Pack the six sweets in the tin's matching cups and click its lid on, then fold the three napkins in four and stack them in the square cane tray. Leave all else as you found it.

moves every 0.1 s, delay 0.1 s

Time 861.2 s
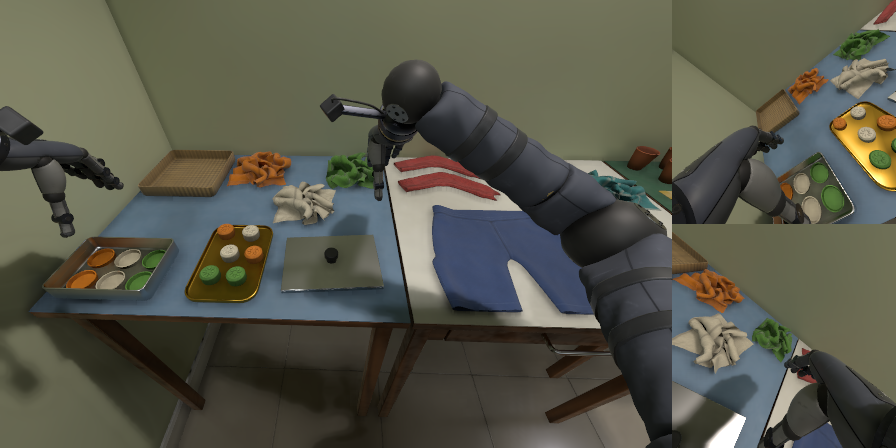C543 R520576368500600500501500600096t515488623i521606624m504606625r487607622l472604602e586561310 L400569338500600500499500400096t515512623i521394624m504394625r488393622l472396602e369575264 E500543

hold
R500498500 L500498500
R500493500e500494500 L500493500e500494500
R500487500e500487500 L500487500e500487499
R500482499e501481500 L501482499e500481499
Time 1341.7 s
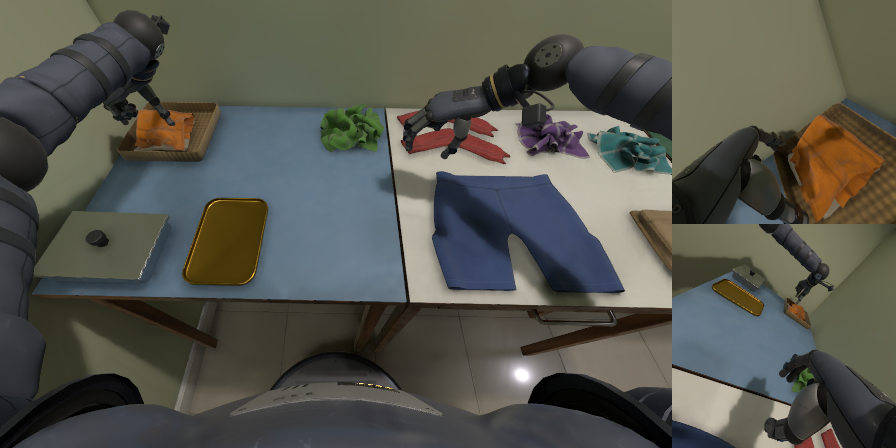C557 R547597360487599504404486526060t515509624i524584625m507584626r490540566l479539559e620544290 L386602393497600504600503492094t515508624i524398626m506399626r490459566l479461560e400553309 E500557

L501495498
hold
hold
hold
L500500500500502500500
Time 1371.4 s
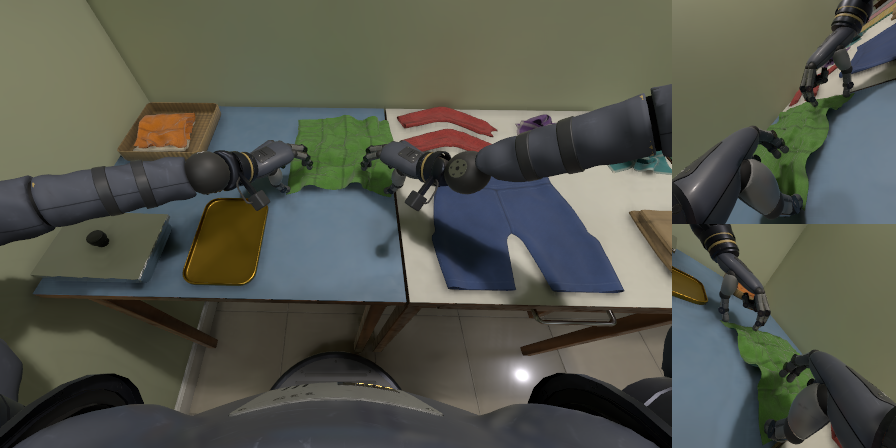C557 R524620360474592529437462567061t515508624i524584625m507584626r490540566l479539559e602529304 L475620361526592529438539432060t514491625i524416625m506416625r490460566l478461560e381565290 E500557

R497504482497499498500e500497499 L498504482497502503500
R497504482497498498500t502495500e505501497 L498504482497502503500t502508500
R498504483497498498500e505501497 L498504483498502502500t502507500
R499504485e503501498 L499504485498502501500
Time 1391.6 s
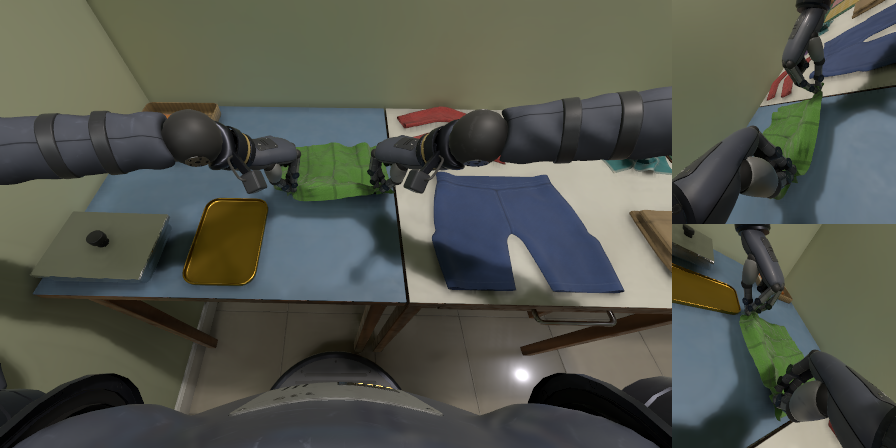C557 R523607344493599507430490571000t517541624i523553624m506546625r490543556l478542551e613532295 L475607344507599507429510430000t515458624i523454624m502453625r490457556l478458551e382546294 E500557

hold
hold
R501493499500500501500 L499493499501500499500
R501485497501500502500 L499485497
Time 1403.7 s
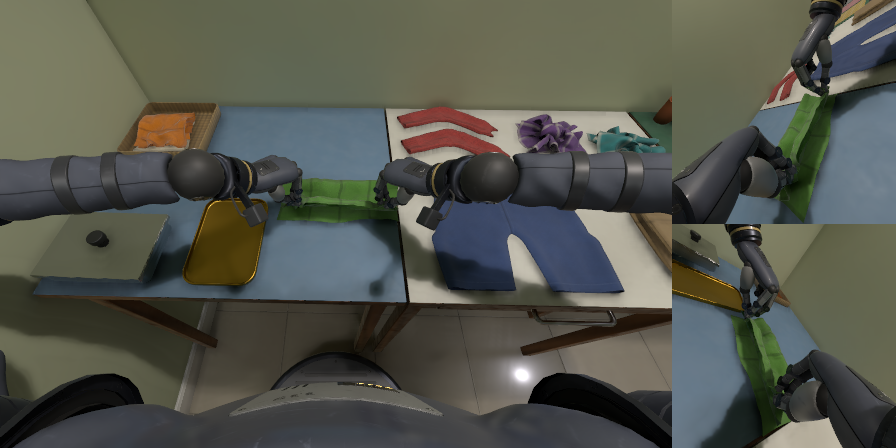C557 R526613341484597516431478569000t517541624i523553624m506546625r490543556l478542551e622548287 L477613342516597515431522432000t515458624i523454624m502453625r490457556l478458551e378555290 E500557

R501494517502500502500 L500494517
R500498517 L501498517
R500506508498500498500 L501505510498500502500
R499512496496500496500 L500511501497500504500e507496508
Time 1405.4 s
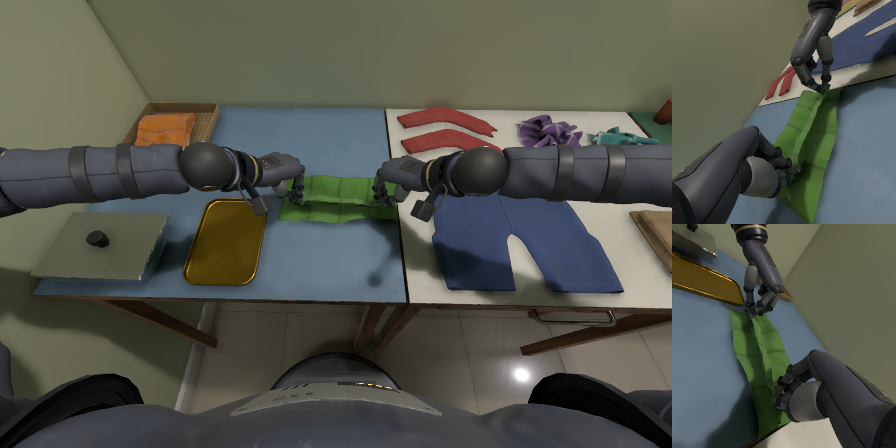C557 R526617342489599511431484570000t517541624i523553624m506546625r490543556l478542551e619548291 L477617345511599511430516431000t515458624i523454624m502453625r490457556l478458551e382555294 E500557

R500503493499500499500 L500503494
R500502495499500499500 L500502496499500501500
R500501497 L500501497
hold
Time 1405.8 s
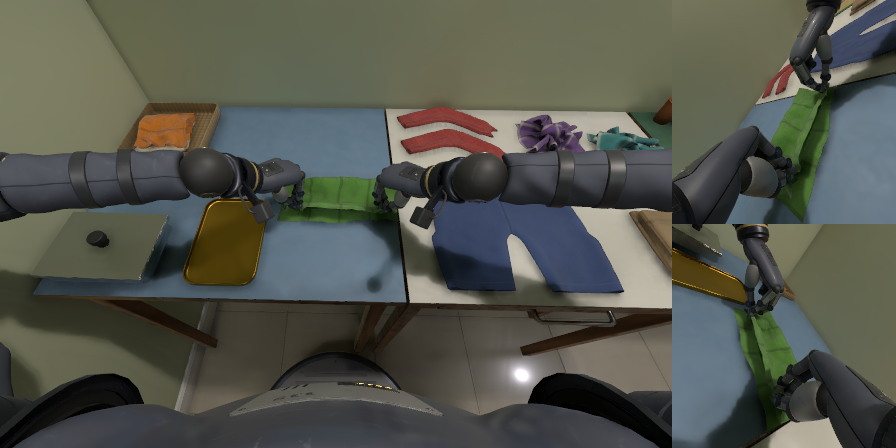C557 R526619339490599510431486571000t517541624i523553624m506546625r490543556l478542551e619548290 L477619342510599510429514431000t515458624i523454624m502453625r490457556l478458551e382555294 E500557

R500500500
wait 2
R500500500
Rt500516492i499496498m500497496r500499502l500499501 Lt502491496i500499500m503501497r500501502l500501501
Rt499495499i501511501m501516501r500498506l501499503 Lt500510500i501486502m503487500r500502507l501503503
Rt498479501i501518501m500525502r501497507l501497506 Lt500522501i501475501m503475500r500502506l501502507
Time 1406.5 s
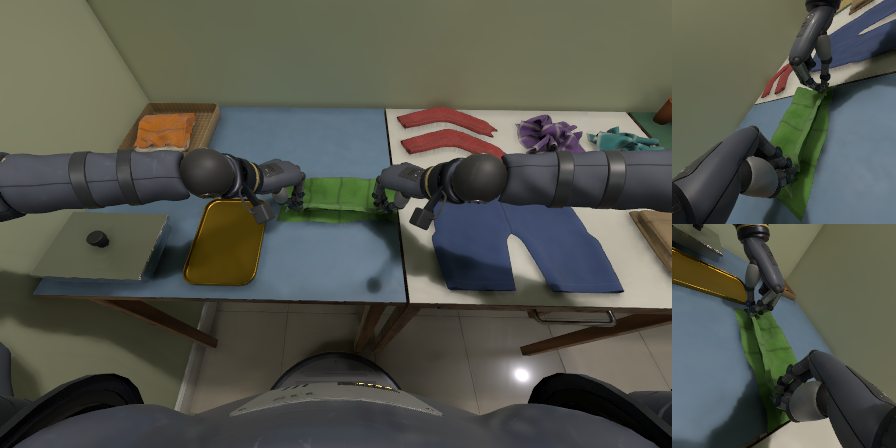C557 R526619339490599510430486570000t518542624i523554625m506547624r490542557l478541551e619549290 L477619342510599510429514431000t516457623i524451625m504451625r490458557l478459552e382555294 E500557

Rt496475501i500518500m500528501r500498507l501498507 Lt499526502i500478500m502478500
Ri500514500m499518500 Li499484499m501483500r500500502l500500504
Rt499492500i500506500m500507499r500500502 Lt500506499m501493500r500500502
Rt500499500m500501500r500500502l500500501 Lt500501500r500500502l500500502
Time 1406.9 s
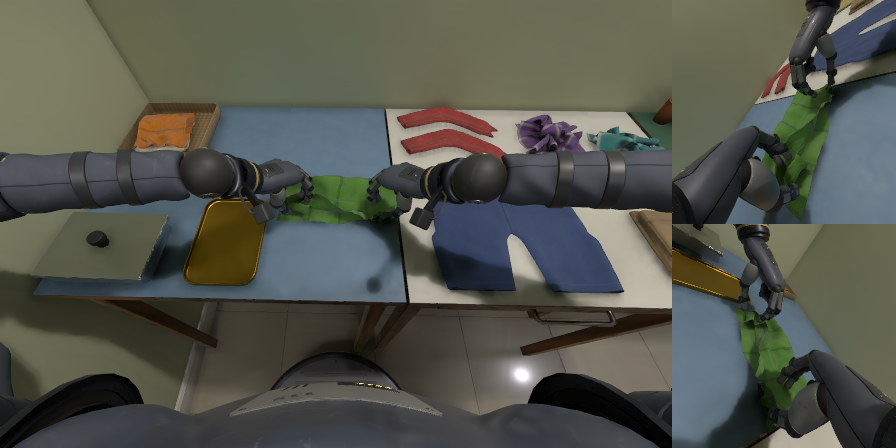C557 R526619339490599510430486570041t515519624i523574625m506575625r490540564l479539559e619549290 L477619342510599510429514431039t515481625i524427625m506427625r490459563l479461558e382555294 E500557

Rm500499500 Lr500500502
Lr500500502
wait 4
R500498500 L499499499
R500496499 L498497498501500499500
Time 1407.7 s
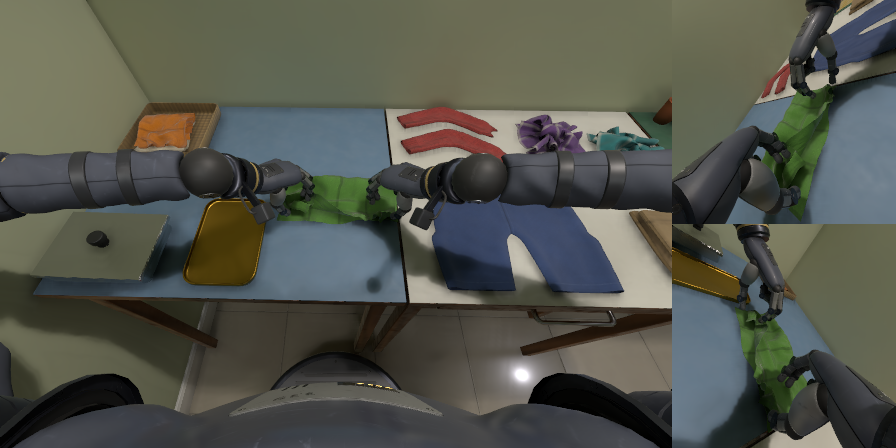C557 R526619339490599510430486570040t515519624i524575625m506574625r490540566l478539559e619548290 L477619342510599510429514431040t515481625i524426625m507426625r490459566l479461560e381555293 E500557

R501493499501500501500 L497493496502500498500
R501490499502500501500 L496490494502500497500
R501487498502500502500 L496488493503500497500
R502485499502500503500 L495486494504500496500
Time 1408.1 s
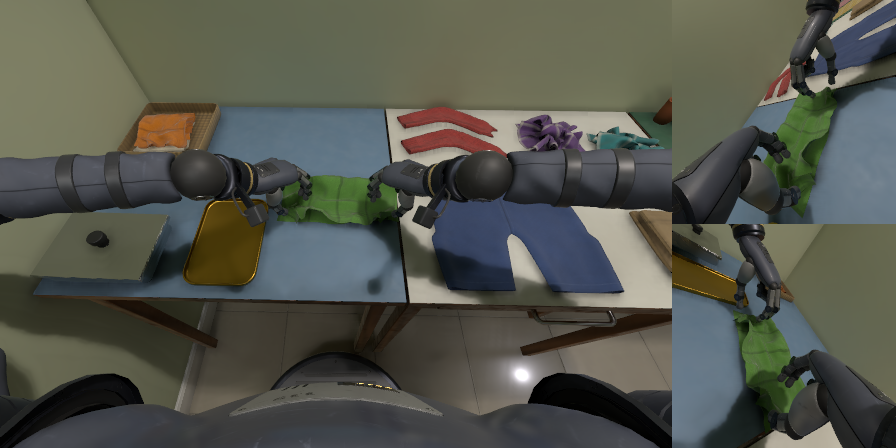C557 R526615339489599512431484570040t515519624i524575625m506574625r490540566l478539559e621547288 L476615340513598513430518431040t515481625i524426625m507426625r490459566l479461560e378555289 E500557

R503485500503500503500 L494485497505500495500
R503486500503500503500 L494485499506500494500
R503488500503500503500 L496488499505500495500
R503490500503500502500 L497491500504500496500
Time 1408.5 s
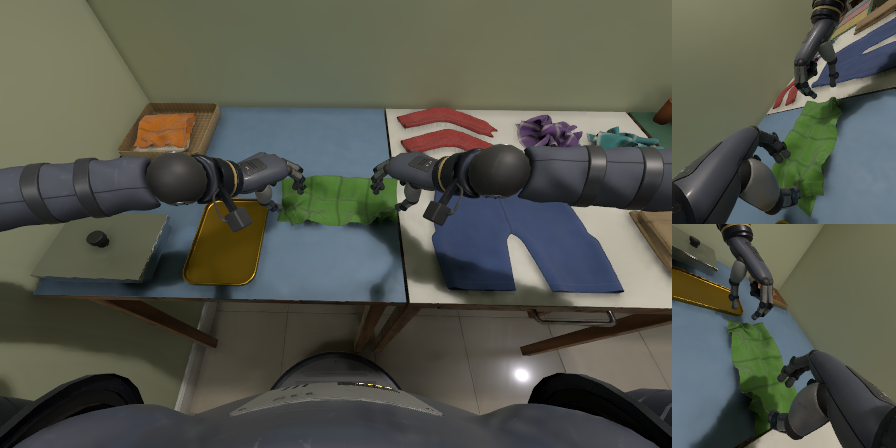C557 R527609339484597516432477569040t515519624i524575625m506574625r490540566l478539559e624546284 L474609339521596521432529433040t515481625i524426625m507426625r490459566l479461560e373555283 E500557

R502494500502500502500 L498494500503500497500
R501496500 L498496500
Re501495499 L499498500500500499500
hold
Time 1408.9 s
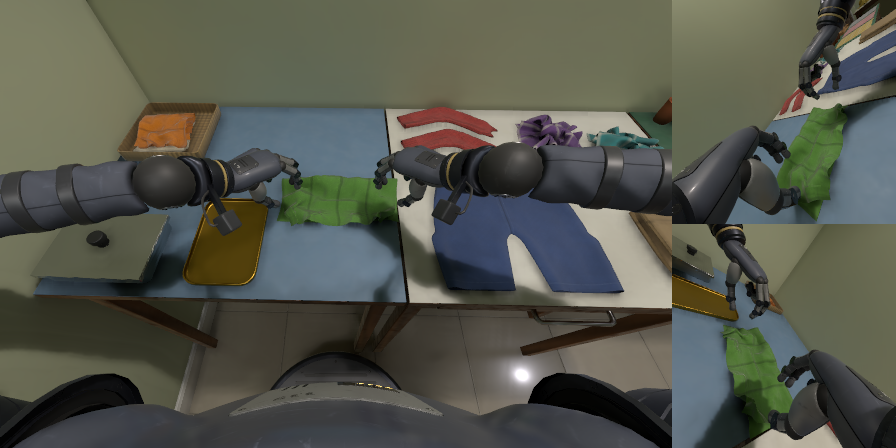C557 R528606339482597518432474569040t515519624i524575625m506574625r490540566l478539559e625545283 L473606339524594524433534434040t515481625i524426625m507426625r490459566l479461560e372555280 E500557

hold
hold
R498502500 L501501500e503497503
R497504500 L503503500500500501500
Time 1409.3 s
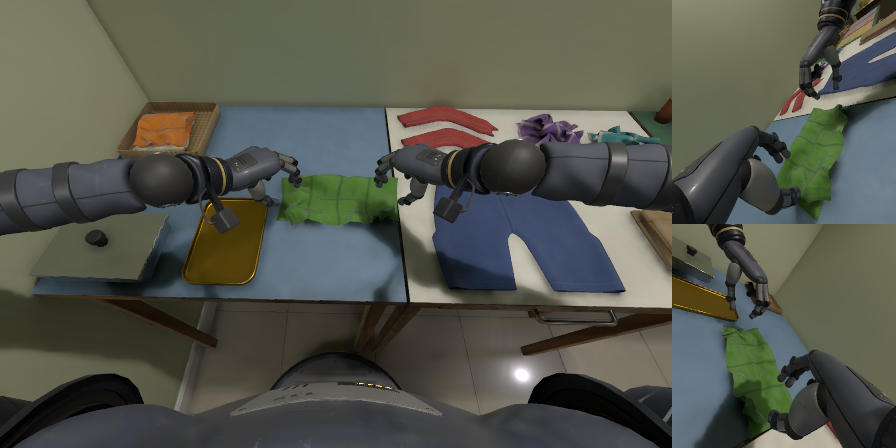C557 R528605339482597518432474569040t515519624i524575625m506574625r490540566l478539559e624545283 L473605339525594524433534434040t515481625i524426625m507426625r490459566l479461560e372554281 E500557

R495506500 L505507501499500502500
R492509500 L507510501498500502500
R489512500 L509512500497500502500
R488513499 L510514500497500503500
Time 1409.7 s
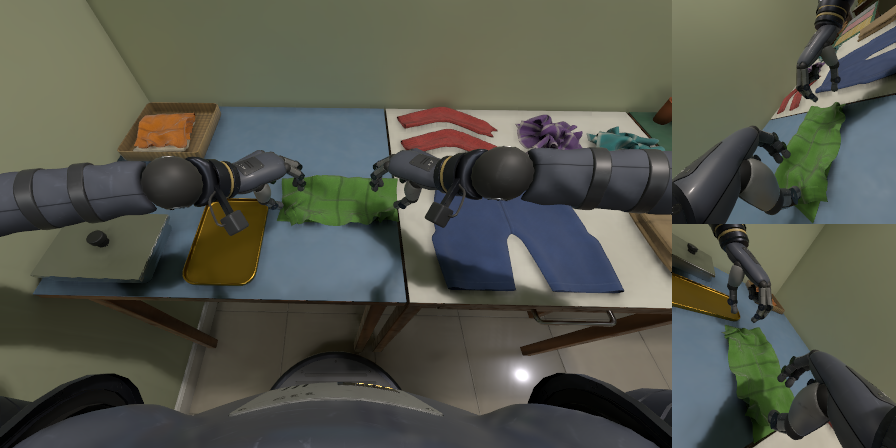C557 R525609339482597518432474569040t515519624i524575625m506574625r490540566l478539559e622548286 L475609339522595522432531433040t515481625i524426625m507426625r490459566l479461560e375556285 E500557

R489514499 L510514500497500503500
R491515500 L508514500498500502500
R495516500 L505516500
R498517500 L502517500
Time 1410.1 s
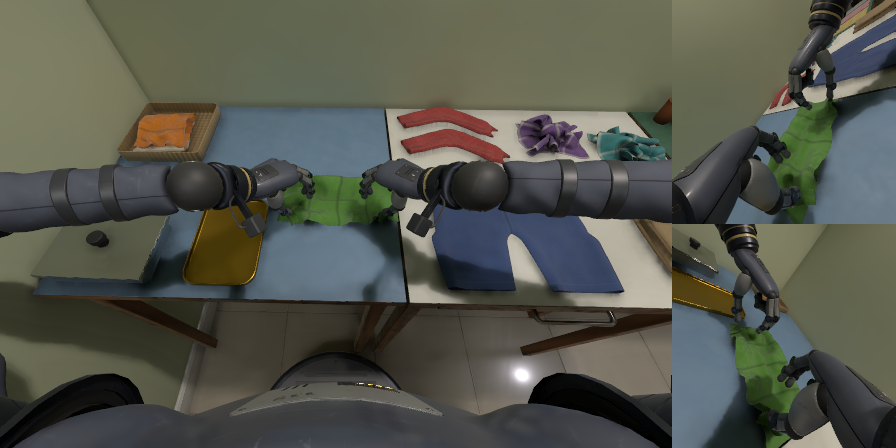C557 R520616339482597518432474569040t515519624i524575625m506574625r490540566l478539559e619554290 L479616339519597518431526432040t515481625i524426625m507426625r490459566l479461560e379560289 E500557

R499515499 L500514499
R500511499 L500510499
R500507500 L500507500
R500504500 L500504500
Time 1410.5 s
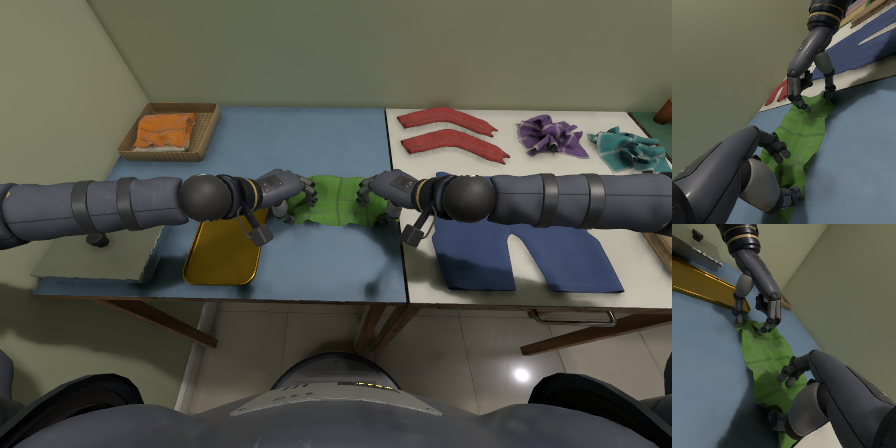C557 R520622339482597518432474569040t515519624i524575625m506574625r490540566l478539559e619558290 L479622339519597518431526432040t515481625i524426625m507426625r490459566l479461560e379563289 E500557

R500502500 L500502500
hold
Lt500500499
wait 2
R501501500t501499500 L499501501
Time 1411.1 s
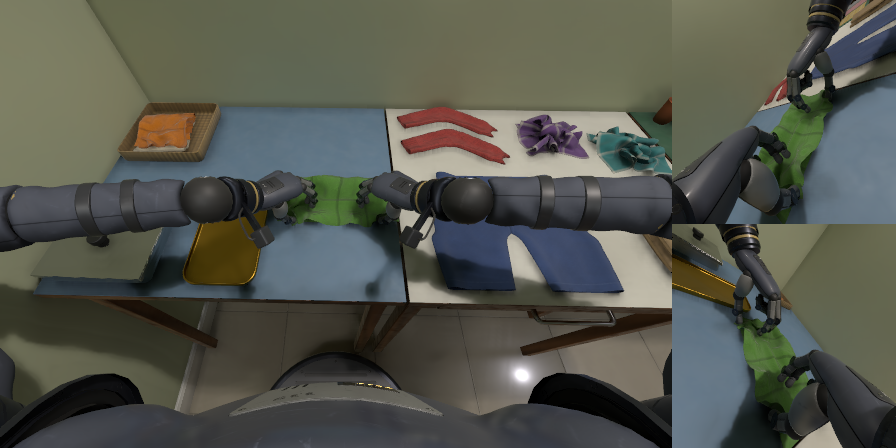C557 R520622339482597518432474569040t515520624i524575625m506574625r490540566l478539559e619558290 L479622339519597518431526432039t515480624i524426625m507426625r490459566l479461560e379564289 E500557

R502501500 L498501501
R505501500 L495501501
R507501500 L493501502t500501501
R508501500 L493500502t500502501
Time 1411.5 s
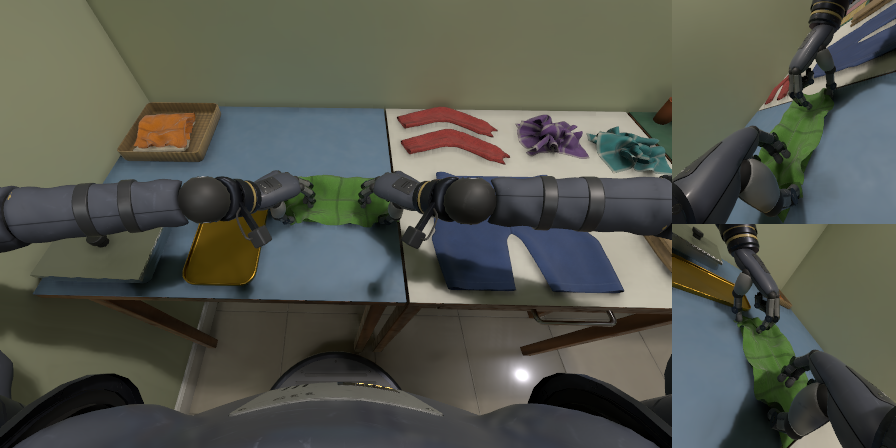C557 R522622339482597518432474569039t516521624i524575625m506574625r490540566l478539559e620558289 L478623340519597518431526432038t516479624i524426625m507426625r490459566l479461560e378563288 E500557

R509501500t499497501 L492500502
R510501500 L491501502t499503501
R509501500 L491501502
R508501500 L492501502t498504500
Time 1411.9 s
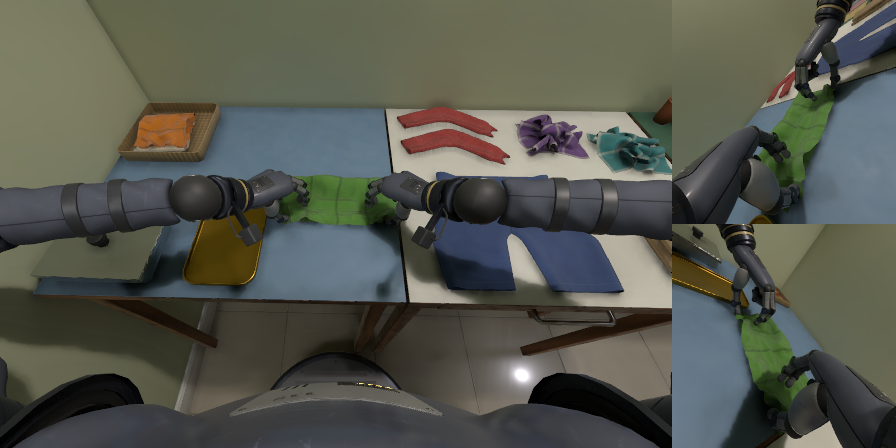C557 R526622339482597518432474569039t516521625i524575625m506574625r490540566l478539559e622556286 L474622340519596518431526432038t516479624i524426625m507426625r490459566l479461560e376561286 E500557

R507501500t498496500 L494501502t498504500
R505501501 L496501502t498505500
L498501501
Rt498496500
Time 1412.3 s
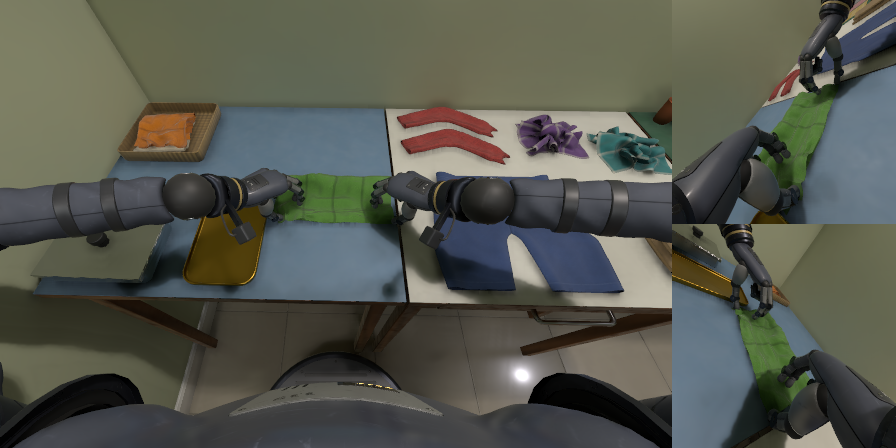C557 R528622339482597518432474569040t515519624i524575625m506574625r490540566l478539559e623556284 L472622341519597518431526432040t515481624i524426625m507426625r490459566l479461560e375561285 E500557

R501502500
hold
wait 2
R500497500 L500498500t500503501
R500492501 L500493500
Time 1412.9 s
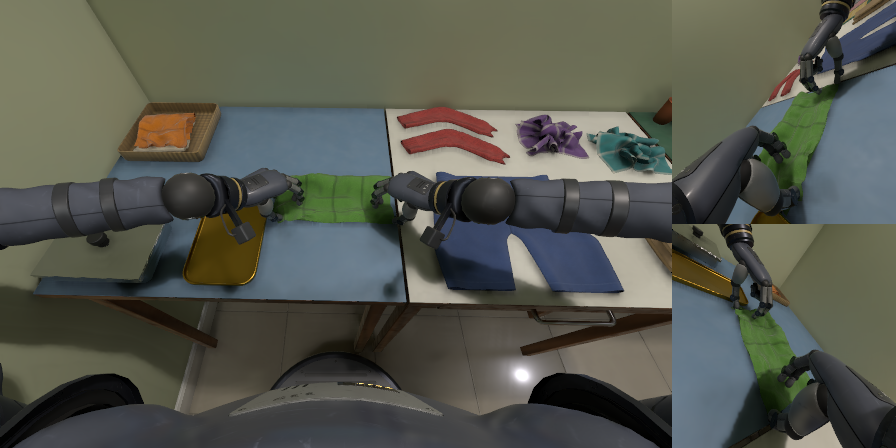C557 R528622339482597518432474569040t515519624i524575625m506574625r490540566l478539559e624555284 L472622341519597518431526432040t514481624i524426625m507426625r490459566l479461560e375560285 E500557

R499486503500498500500t500499500e499485503 L501486502500501500500t500501500e500487503
R498482505499496499500t501502500 L501481504499504501500t501498499
R496483509498492498500t501503500 L502482508498509502500t501497499
R494486512498488497500 L503486511498512503500
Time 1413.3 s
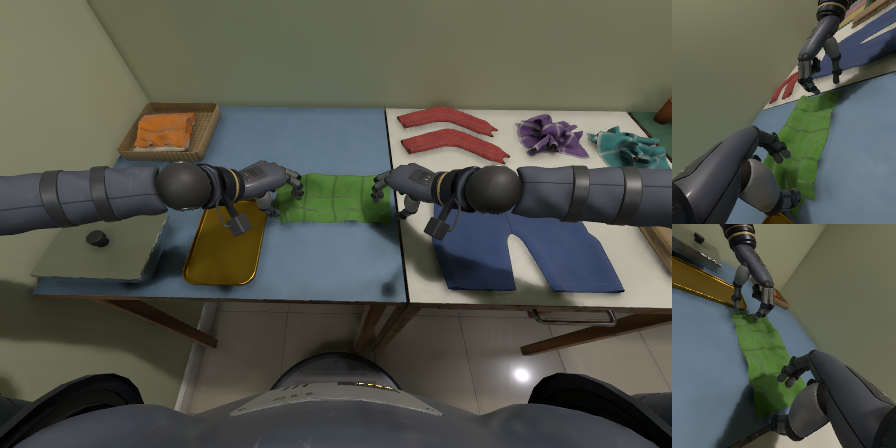C557 R527616340482597516429476566042t514517624i524575625m506574625r490540566l478539559e622546287 L472616342518597516428524435042t515482624i524426625m507426625r490459566l479461560e376552287 E500557

R494488513498488497500 L503489512498511503500t500499500
R495490512498489498500e481463515 L502491512498510503500
R496491512498491498500e480469514 L501491511498510502500e510484509
R496493512499491497500e484482511 L502492510499509502500e507496508
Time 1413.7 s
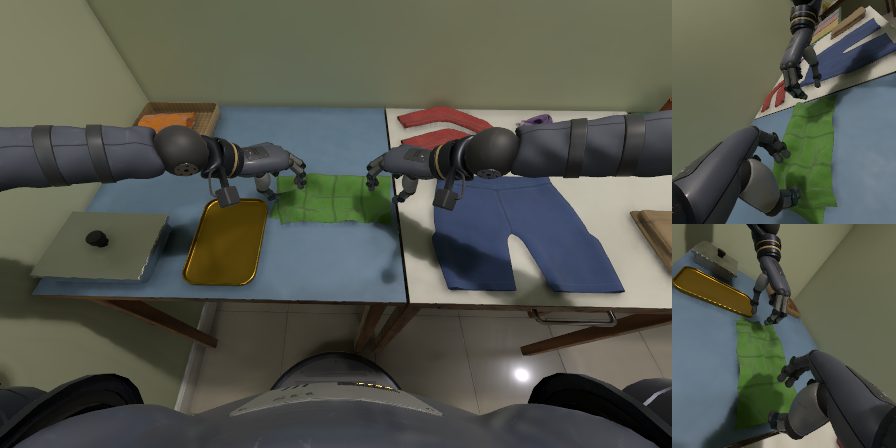C557 R525611345484598510417481553041t515519624i524575625m506574625r490540566l478539559e614530294 L473611347516598511417519448040t515481624i524426625m507426625r490459566l479461560e381541293 E500557

R495495511499491497500e493503508 L502495509499509502500
R495496510499490498500 L502496510499510503500
R496497512499488498500 L504497511499512503500
R496498513499487497500 L504498512499513503500
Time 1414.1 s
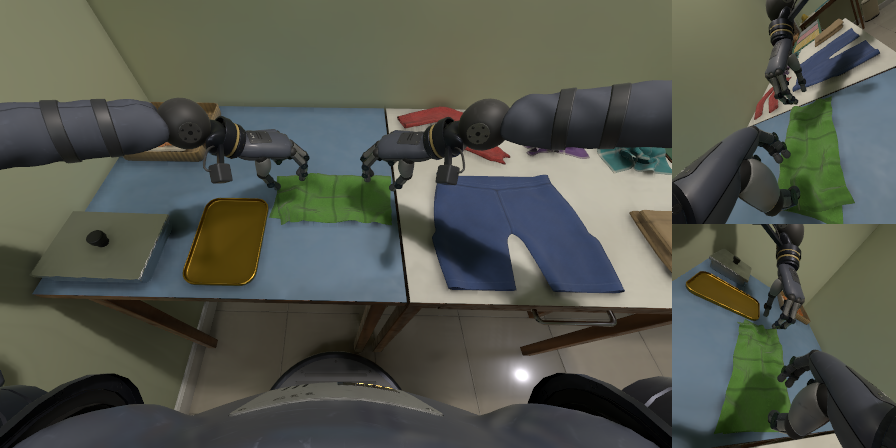C557 R523609351487599507410485540041t515519624i524575625m506574625r490540566l478539559e612536297 L474609352514599507409515460040t515481624i524426625m507426625r490459566l479461560e384543296 E500557

R495499514499486496500 L503499512499514504500
R494499514499486496500 L502500513499514504500
R495500514499486497500 L502500513499514503500
R496500514499487497500 L503499513499513503500
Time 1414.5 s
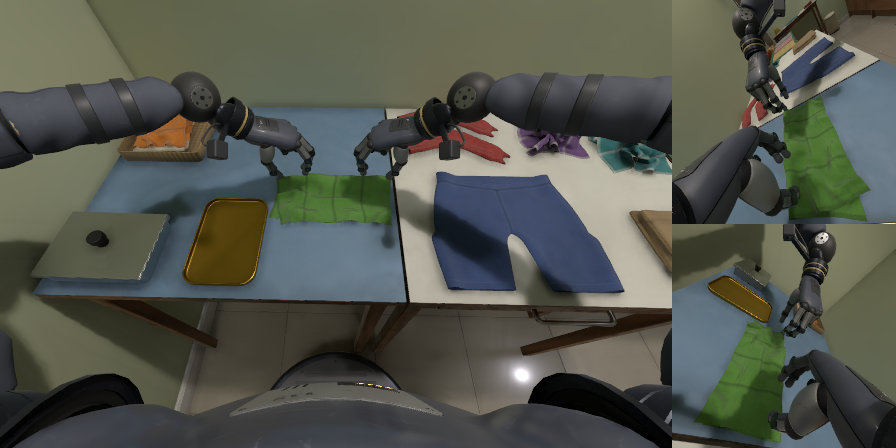C557 R521608357491600502403491520041t515519624i524575625m506574625r490540566l478539559e606543303 L475608357509600502402510480040t515481624i524426625m507425625r490459566l479461560e391548303 E500557

R496500511499489497500 L503500511499511503500
R496500508500492498500 L502500507500508502500
R497500505500495499500 L501500504500505501500
R499499503500497499500 L500499503500503501500
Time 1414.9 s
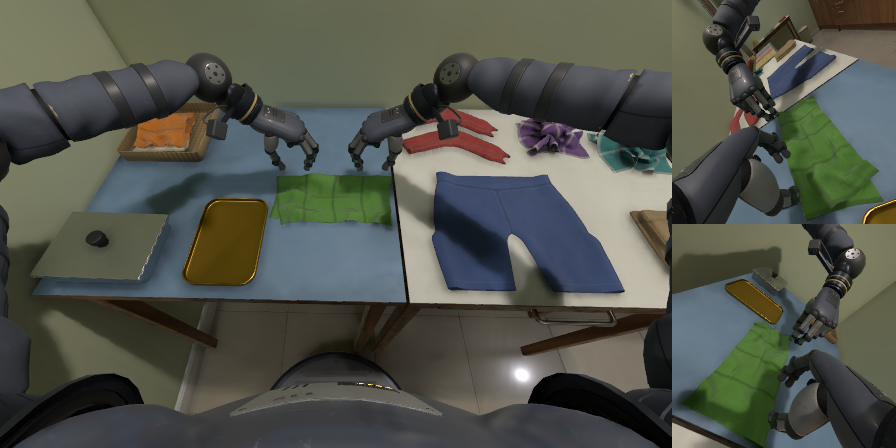C557 R520608361494600500400494506041t515519624i524575625m506574625r490540566l478539559e600545307 L476608361506600500400506495040t515481624i524426625m507425625r490459566l479461560e396549306 E500557

hold
hold
hold
R500502500t500498500i500502500m500502500 L500502499t500502500i500498500m500498500
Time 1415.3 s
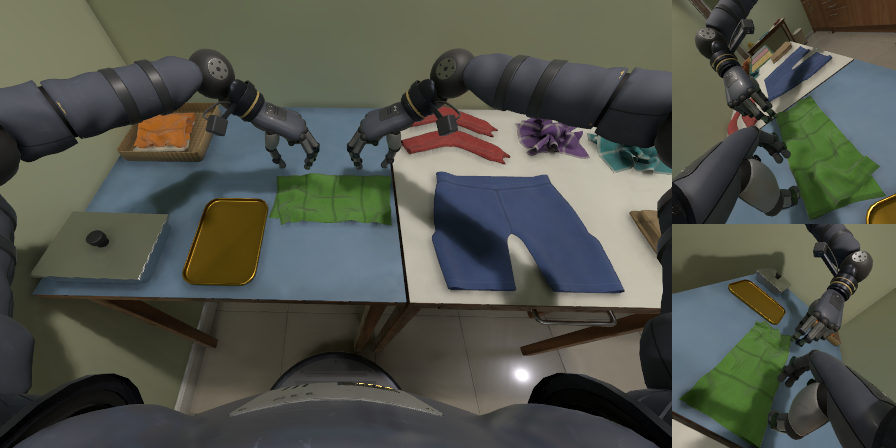C557 R519608362495600500400495504041t515519624i524575625m506574625r490540566l478539559e599545308 L476608362506600500400506497040t515481624i524426625m507425625r490459566l479461560e397549307 E500557

R500504501t500490500i500510500m500510500 L500504499t500510500i500490500m500490500
R500507502e498500501 L501507500500499500500e501498501
R500510502 L501509500500498500500e501498501
R500512503e499504500 L501511499500498500500e500504500
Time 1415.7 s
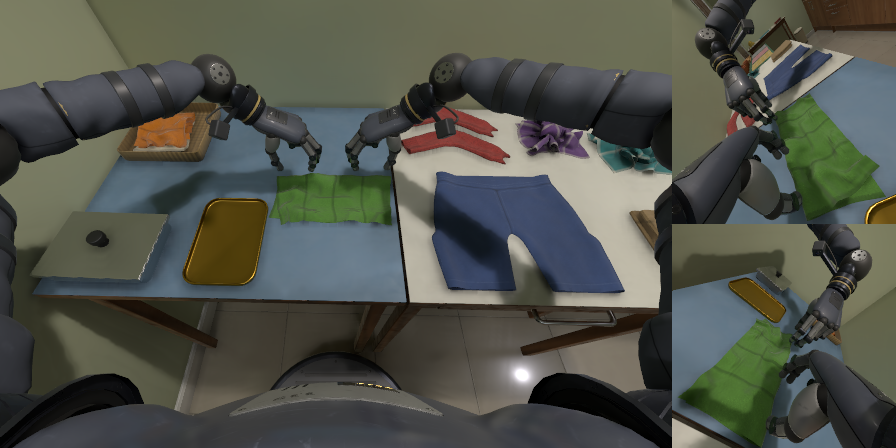C557 R520611362495600500400495504059t515510625i524584625m506584625r490540566l478539559e598546309 L477611362506600500400506496058t515490624i524417625m507416625r490459566l479461560e397549307 E500557

R500514503 L501513499500498500500
R499514503 L501514499500498500500
R499515502 L501515499500497500500
R500514502 L502514499
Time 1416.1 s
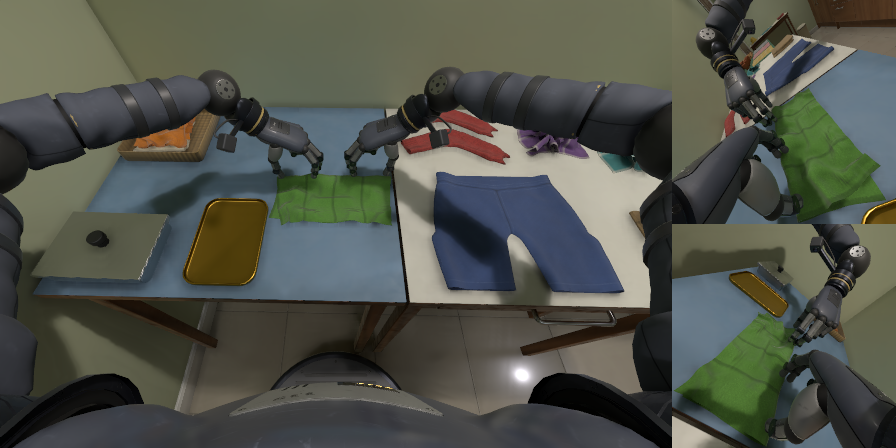C557 R519618364495600500400495504060t515509624i524584625m506584625r490540566l478539559e597550310 L477617361506600500400506492060t515491624i524416625m507416625r490459566l479461560e397553307 E500557

R501514501 L501513499500499500500
R500512501 L501511499
R500510501 L500508500500499500500
R500506501 L500506500
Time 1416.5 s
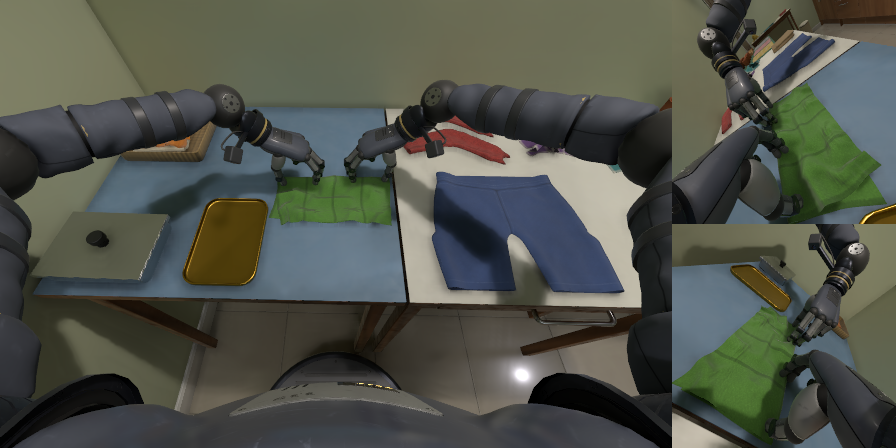C557 R519623364495600500400495504060t515509624i524584625m506584625r490540566l478539559e596553310 L477623361506600500401505490060t515491624i524416625m507416625r490459566l479461560e398555307 E500557

R500503500 L500504499
R500503500
hold
hold
L500500501
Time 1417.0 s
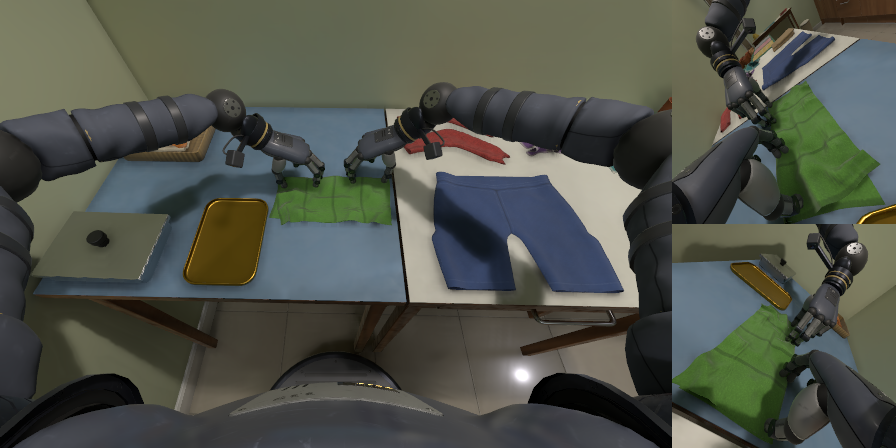C557 R519624365495600500400495504060t515509624i524584625m506584625r490540566l478539559e595553310 L477623361506600500401506490060t515491624i524416625m507416625r490459566l479461560e398556307 E500557

L500500502500501500500
L501500504500502500500
L501500505500503500500
L500500505500504500500
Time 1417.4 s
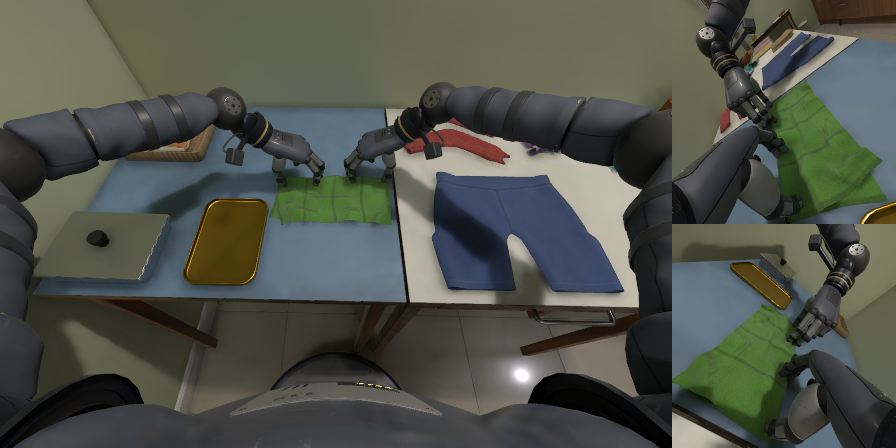C557 R519624365495600500400495504060t515509624i524584625m506584625r490540566l478539559e595553310 L478623362506600500400506493060t515491624i524416625m507416625r490459566l479461560e399557308 E500557

L500500506500504500500
L500501507500504500500
L500501506500504500500
L500500505500503500500
